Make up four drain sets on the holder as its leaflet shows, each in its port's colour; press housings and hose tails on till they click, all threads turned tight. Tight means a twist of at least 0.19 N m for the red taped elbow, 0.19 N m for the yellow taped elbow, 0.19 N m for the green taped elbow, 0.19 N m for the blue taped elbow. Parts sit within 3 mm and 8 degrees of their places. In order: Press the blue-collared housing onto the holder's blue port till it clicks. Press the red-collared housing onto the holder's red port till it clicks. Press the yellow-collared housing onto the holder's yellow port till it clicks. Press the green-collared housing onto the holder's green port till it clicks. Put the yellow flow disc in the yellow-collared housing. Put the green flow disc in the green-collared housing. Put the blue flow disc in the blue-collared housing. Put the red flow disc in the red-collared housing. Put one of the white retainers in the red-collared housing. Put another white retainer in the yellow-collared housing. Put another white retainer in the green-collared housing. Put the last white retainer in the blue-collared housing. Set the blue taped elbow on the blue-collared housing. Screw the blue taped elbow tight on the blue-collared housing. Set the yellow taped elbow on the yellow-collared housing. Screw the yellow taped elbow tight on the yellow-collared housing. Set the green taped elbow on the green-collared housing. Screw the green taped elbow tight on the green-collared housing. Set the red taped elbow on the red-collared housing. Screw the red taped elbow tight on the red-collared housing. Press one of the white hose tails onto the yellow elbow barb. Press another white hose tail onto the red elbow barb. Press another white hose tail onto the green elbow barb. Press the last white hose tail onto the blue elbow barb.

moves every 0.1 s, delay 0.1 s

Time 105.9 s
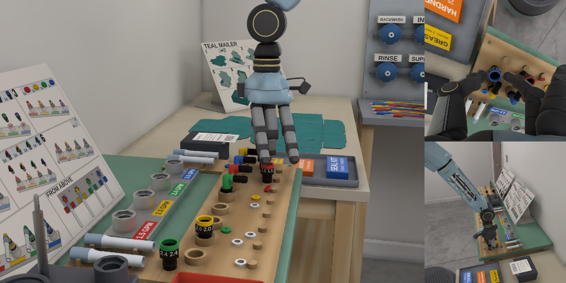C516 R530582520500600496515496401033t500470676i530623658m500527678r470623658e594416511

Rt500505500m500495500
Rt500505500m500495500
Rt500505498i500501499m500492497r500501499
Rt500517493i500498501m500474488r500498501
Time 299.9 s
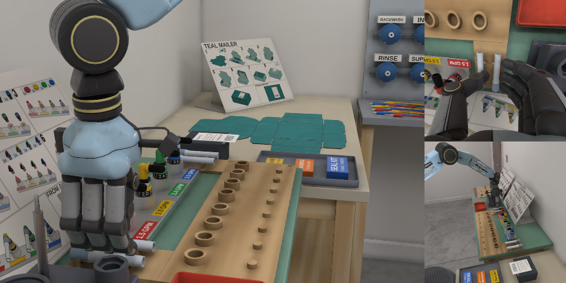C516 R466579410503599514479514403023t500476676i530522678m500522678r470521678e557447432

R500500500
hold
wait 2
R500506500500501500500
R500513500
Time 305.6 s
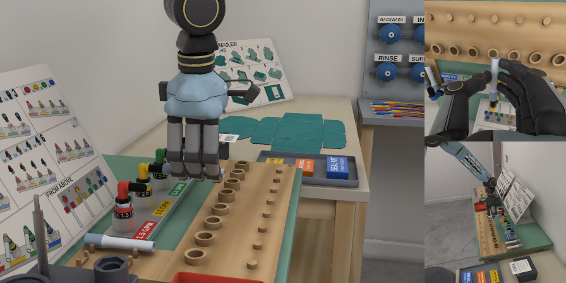C516 R495570457503599514479514403009t500482675i530514678m500514677r470514678e573418457

R490500502
R491500502
R489500503
R488500503
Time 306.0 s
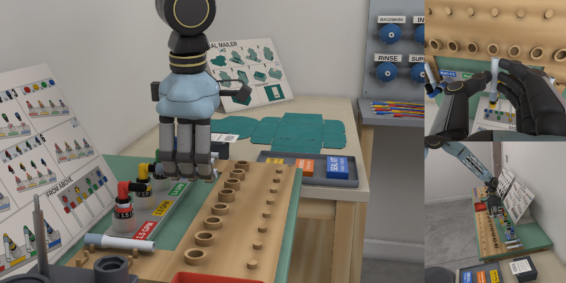C516 R492571458503599514479514403009t500482675i530514678m500514677r470514678e571420458

R489500503
R488499503
R490500503
hold
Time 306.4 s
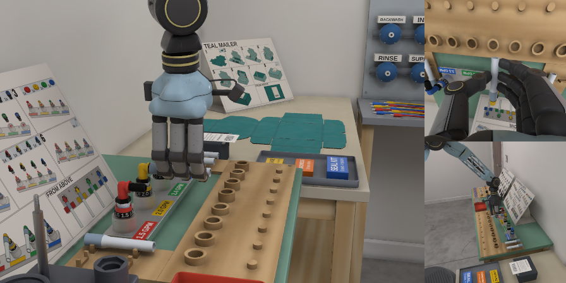C516 R489571458503599514479515403009t500482675i530514678m500514677r470514678e570422458

R497500501t500529485r500482493
R500500501
R502500500
R503500500
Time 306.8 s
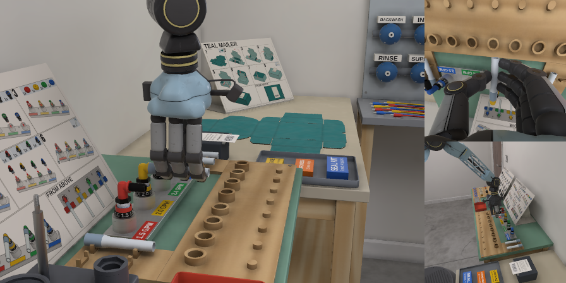C516 R489571458503599514479514403009t500482675i530514678m500514677r470514678e570421458

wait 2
Rt500523489i500487495m500488495r500486494
Rt500508497i500495498m500496498r500495498
R502500500500500500500t500499500i500501500m500501500r500501500
hold
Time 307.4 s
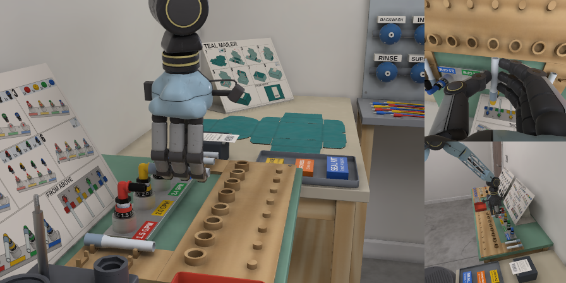C516 R489571458502599514479514403011t500480675i530515678m500515678r470515678e570421458

R502500500
Rt500499500i500501500m500501500r500501500
Rt500498500i500503500m500503500r500503500
Rt500496500i500504500m500504500r500504500
Ri500503500r500503500
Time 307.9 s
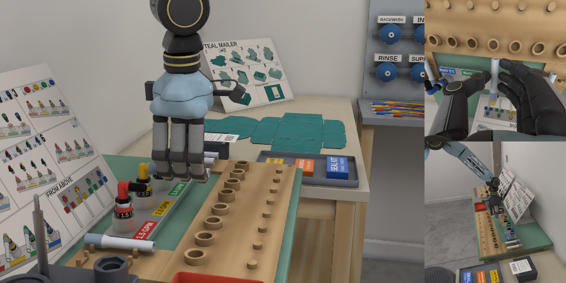C516 R490571458502599514479514403015t500479675i530517678m500517678r470517679e571421458

Rt500498500i500503500m500503500r500503500
R500498500r500503500
R500493500t500501500
R499486499i500501500
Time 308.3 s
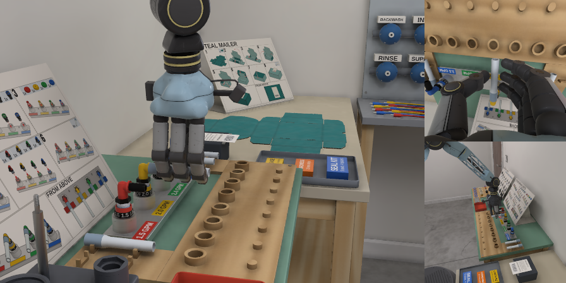C516 R490570458502599514479514403021t500476675i530520678m500521678r470521679e571421458

R496480493t500500501
R492479485
R484485472501500499500m500501500
R477493462502500499500
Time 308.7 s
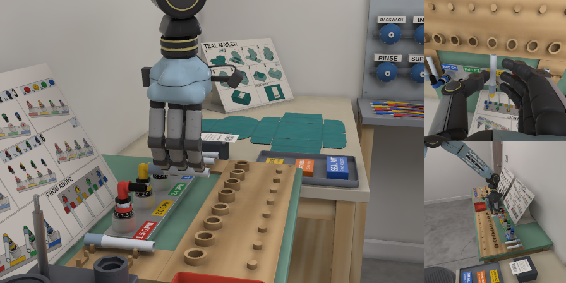C516 R488563456502599514479514403021t500476676i530521678m500521678r470522679e573418457

R473498455503500499500
R473500454503501499500
R474504455503501499500
R475511457
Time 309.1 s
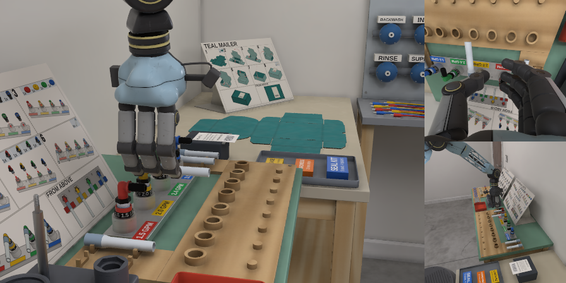C516 R479561439504598517479518404022t500476676i530521678m500522678r470522679e568425446

R478521463502500500500
R483529472
R490532483
R495529492
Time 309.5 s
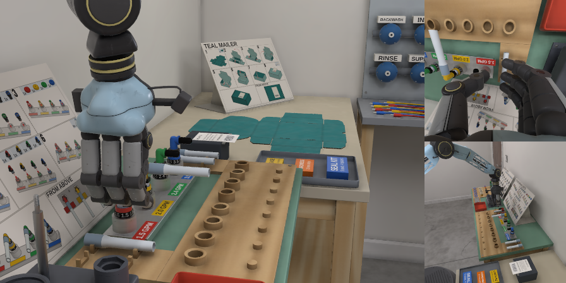C516 R470569424505598520479521405022t500476676i530521678m500522678r470522679e560438436

R498520498
R500512500
R500505500
hold
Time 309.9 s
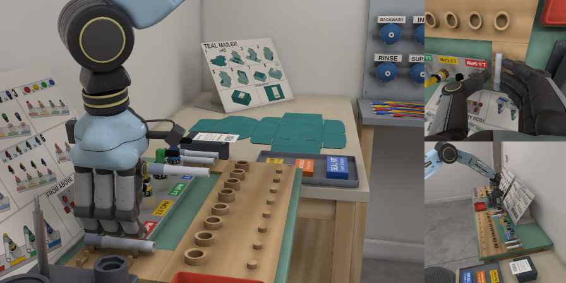C516 R468578421505598520479521405022t500476676i530521678m500522678r470522679e557445434

hold
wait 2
R501507500501500500500
R502514499
R502518499
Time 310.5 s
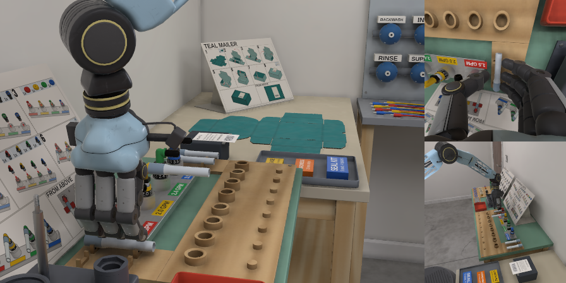C516 R469579421504598520479521405022t500476676i530521678m500522678r470522679e557445434

R500516500
R500512500
R500508500
R500503500
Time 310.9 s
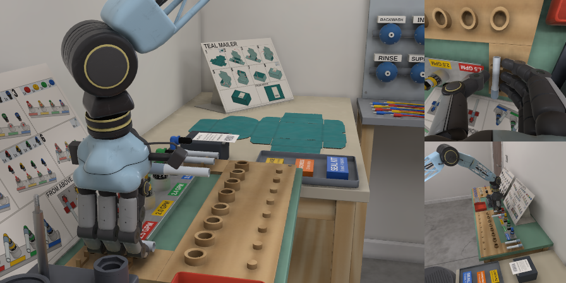C516 R469586421504598521479521405022t500476676i530521678m500522678r470522679e555450433

hold
R500500500
hold
Rt500503500i500498500m500499501r500497500
Rt500506500i500494500m500495501r500494500
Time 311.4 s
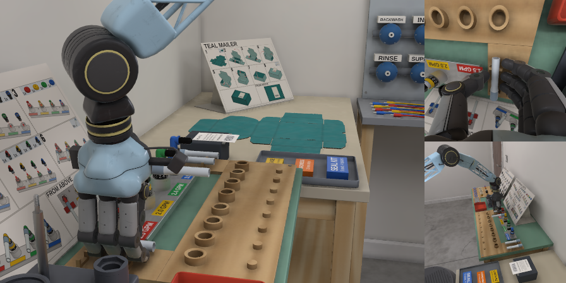C516 R469587421504598521479521405022t500476676i530521678m500522678r470522679e555450433

Rm500495500
Rt500506500i500494500m500493500r500494500
Rt500501499i500494499m500493499r500494499
Ri500499499r500499499
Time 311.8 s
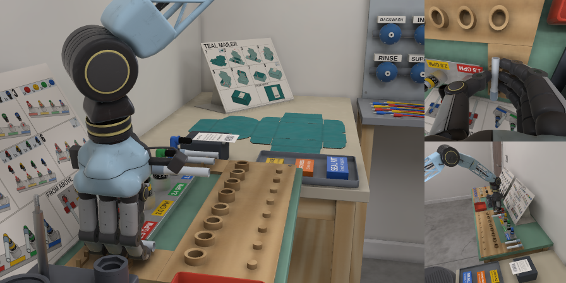C516 R469587421504598521479521405013t500481677i530516679m500517679r470517679e555450433

Rt500513494i500494497m500494497r500493497
Rt500526488i500488495m500490495r500488495
R500498500t500535482i500483493m500485493r500483493
R500492500t500533483m500484493
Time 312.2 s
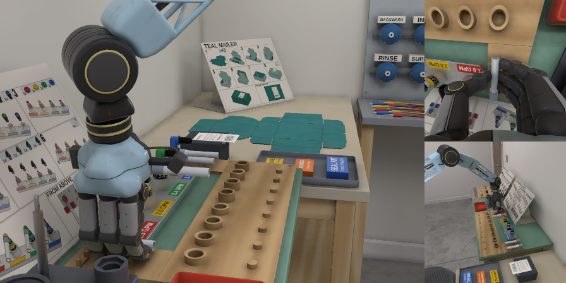C516 R469587421504598521479521405009t500482675i530515678m500515678r470515678e555450433

R501483500m500483493
R502470500t500531484i500482493r500482493
R507463500
R523466499
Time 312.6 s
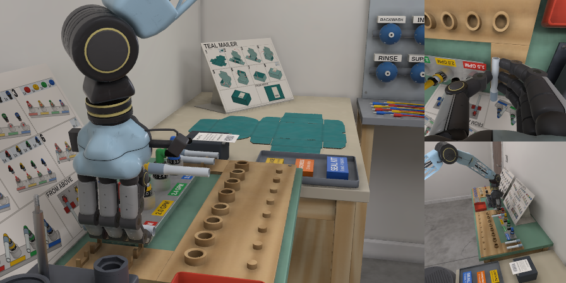C516 R469578421504598521479521405009t500483675i530515678m500515678r470515678e557445433

R541477499
R551489506
R548496515
R535500525
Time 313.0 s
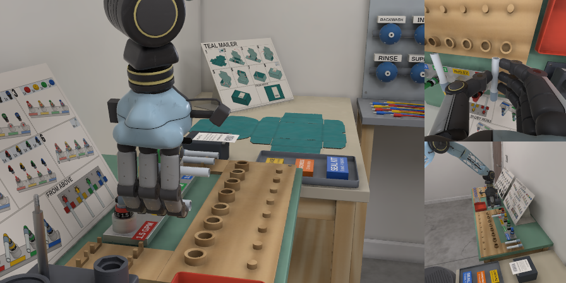C516 R488570424503598521479521405009t500483675i530515678m500515678r470515678e568426435

R521500528500499499500
R510500523e503493516
R504500515
R502500507
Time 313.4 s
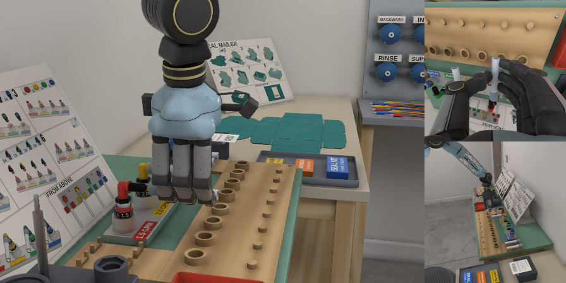C516 R493570432503598521480521404009t500483675i530515678m500515678r470515678e571421439

hold
hold
hold
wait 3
R496501501
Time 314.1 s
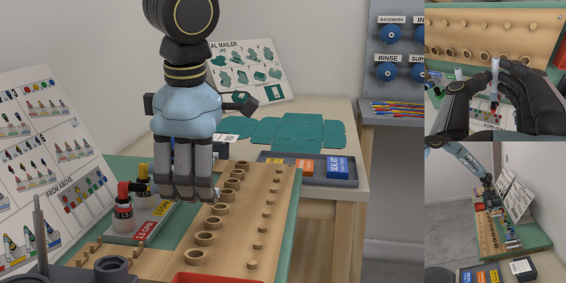C516 R494570433504598521480521404009t500483675i530515678m500515678r470515678e571421441

R493501502
R491501502500500499500
R491500502
R491500502
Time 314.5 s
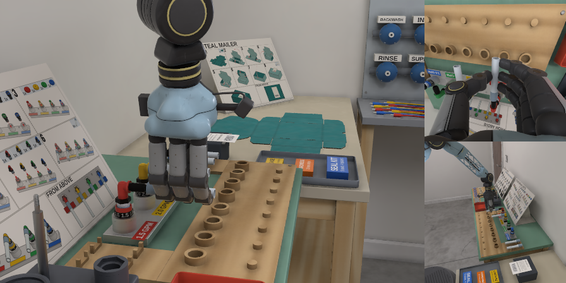C516 R491571434505598521480521404009t500483675i530515678m500515678r470515678e569423441

R491500502
R491500502
R490500502
R489500503
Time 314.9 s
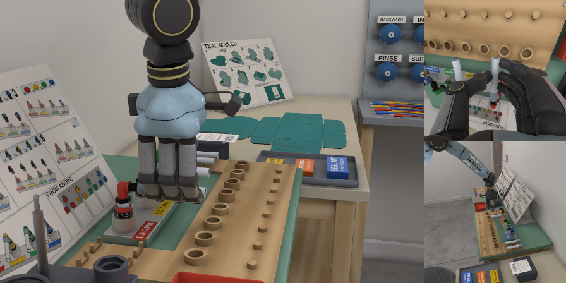C516 R488570434505598521480522404009t500483675i530515678m500515678r470515678e568425442

R488500503
R488500503
R487499503
hold
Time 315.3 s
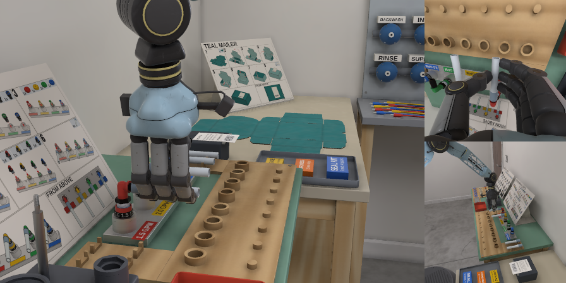C516 R485570435505598521480522404009t500483675i530515678m500515678r470515678e566427442

hold
R497500501
R499500501
R501500500
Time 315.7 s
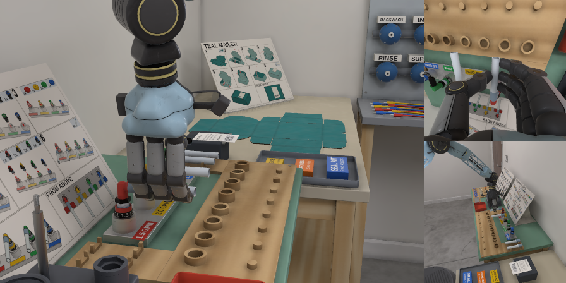C516 R484570435505598521480522404009t500483675i530515678m500515678r470515678e566428442

R502500500
R502500500
hold
hold
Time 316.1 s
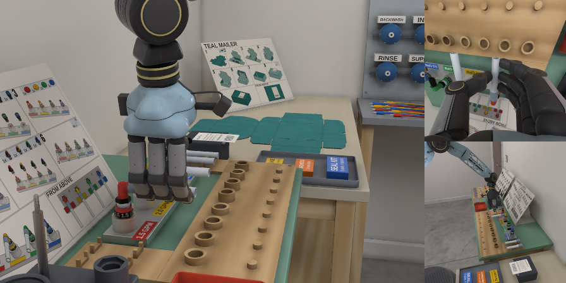C516 R484571435505598521480522404009t500483675i530515678m500515678r470515678e566427442

Rt500516493i500491497m500491497r500491497
Rt500501500i500499500m500499500r500499500
Rt500499500i500501500m500501500r500501500
hold
Rt500500499i500501499m500501499r500501499
Rt500500499
Rt500496500i500505500m500505500r500505500
Rt500495500i500506500m500505500r500506500
Rt500494500i500504500m500504500r500504500
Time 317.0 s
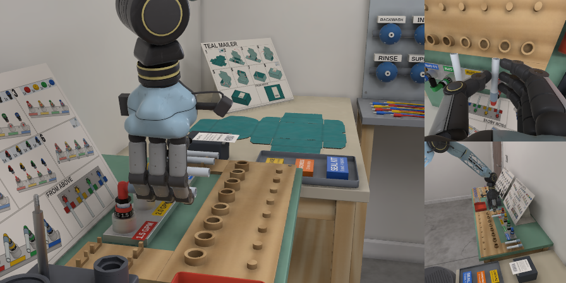C516 R485571435505598521480522404015t500480675i530518678m500518678r470518678e566427442

Rt500498500
R500495500
R500487500
R501481506499500500500
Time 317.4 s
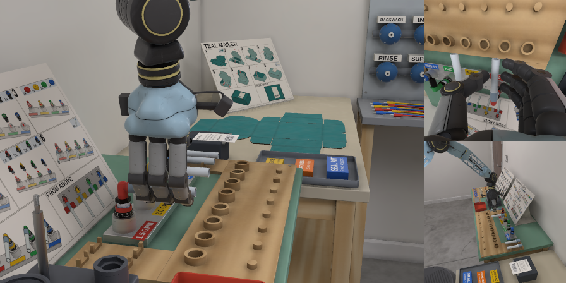C516 R485569435505598521480522404023t500475675i530522678m500522678r470522678e567426442

R502479518498500501500
R504483535497501501500
R506489548495501501500
R506496557494500501500
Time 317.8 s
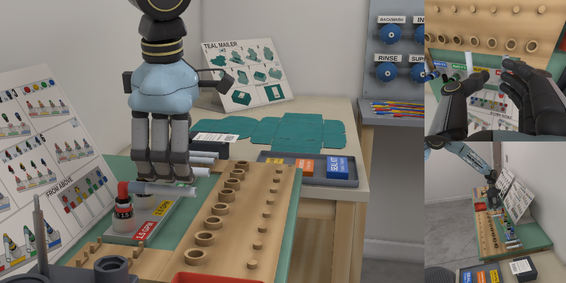C516 R485562442504598519479519404023t500476675i530522678m500522678r470522678e570421447

R506499561494500501500
R506500560494500501500
R507500559494500501500
R507500560494500501500
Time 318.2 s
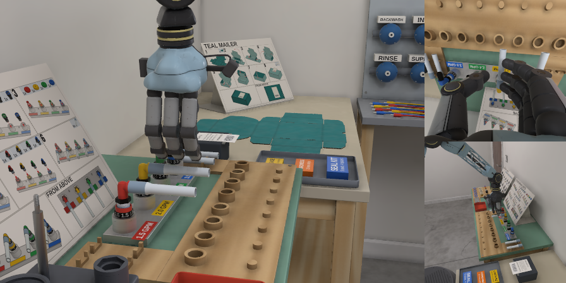C516 R487561465502599511479511403023t500476675i530522678m500522678r470522678e574417465

R506499560494500502500
R506500559494501502500
R506500559494501502500
R506500559494500501500
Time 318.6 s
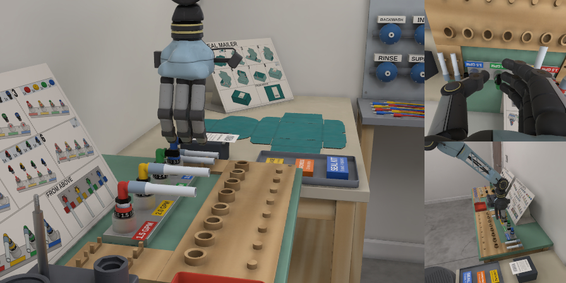C516 R490561489500600503479503402023t500476675i530522678m500522678r470522678e578417483

R506500560494500501500
R507501559494500501500
R507502560494500502500
R506511555495500502500
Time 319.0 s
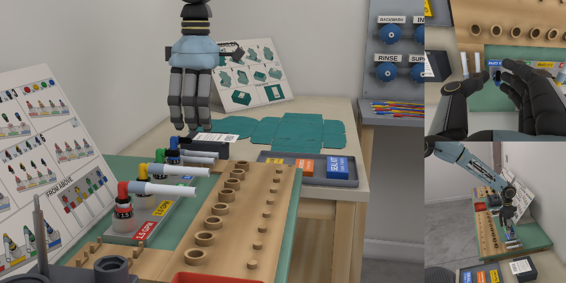C516 R492561513499600494479494402023t500476675i530522678m500522678r470522678e583421501

R505522549495500502500
R503532535
R502534523498501501500
R501529510
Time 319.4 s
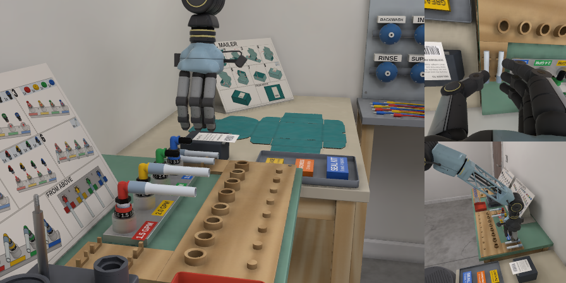C516 R494569533497599487479487403023t500476675i530522678m500522678r470522678e585431517

R501521503
R500511500
R500504499
hold
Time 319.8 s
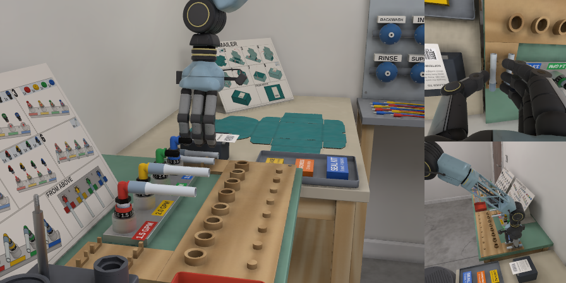C516 R494579536497599487478486403023t500476675i530522678m500522678r470522678e583437520

R501500500
hold
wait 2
R500506500
R500513500
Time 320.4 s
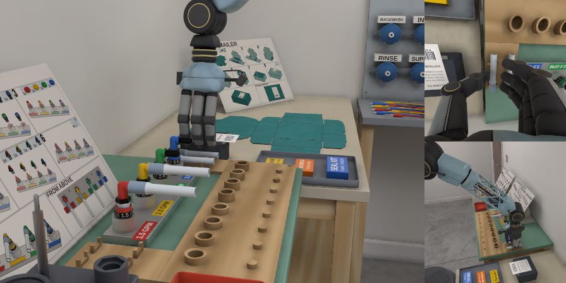C516 R494579536497599487478486403023t500476675i530522678m500522678r470522678e583437520

R500518500500499499500
R500516500
R500512500
R500508500
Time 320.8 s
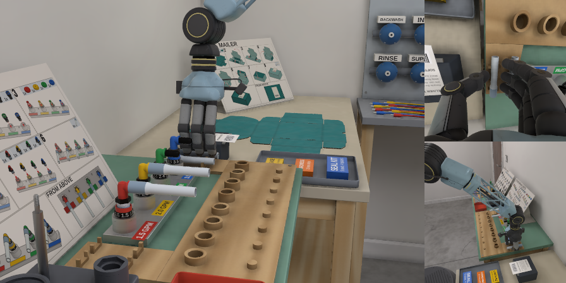C516 R494585536498599487479487403023t500476675i530522678m500522678r470522678e581441521

hold
hold
hold
hold
